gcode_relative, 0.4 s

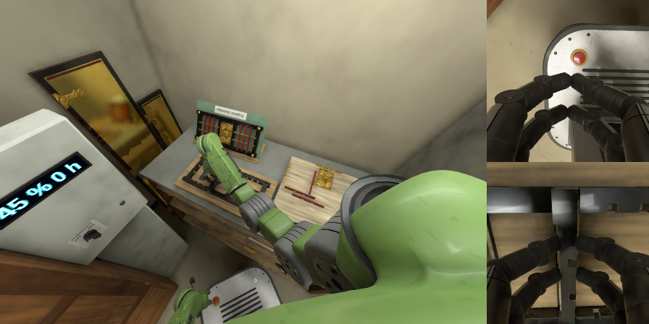R 573 -71 815, 3 3 -100, 74 68 4, 10, tips 18 -12 146, 18 14 145, -18 14 146, -18 -14 146. L 158 158 492, 0 0 -100, 0 -100 0, 0, tips 18 9 146, 18 -4 146, -18 -6 146, -18 7 146. Base. Head -22 50. Camera 102 -27 1502, 59 -24 -77, -38 -92 0

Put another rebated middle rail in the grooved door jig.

T1 G91 G1 X-1.7 Y0.3 Z-3.3 A-4.8 B5.2 C-0.1 S0.0
